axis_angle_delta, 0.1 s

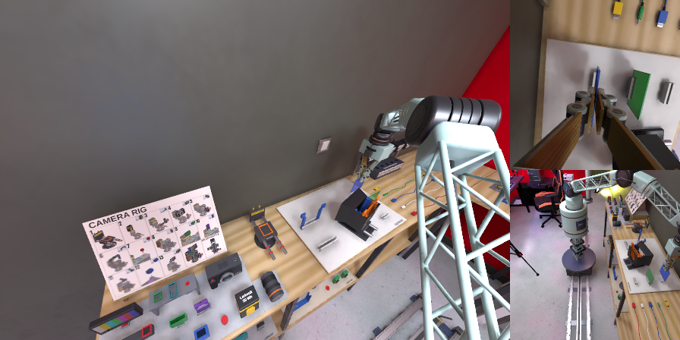R 1071 125 155, 1 0 -100, -52 -85 -1, 2. Base. Camera 56 255 815, 69 41 -60, 51 -86 0

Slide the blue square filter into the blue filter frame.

position: -2.8 1.3 4.3; rotation: -0.20 0.98 0.02 0.5; gripper: 0.0
base: 0.0 0.0 0.0
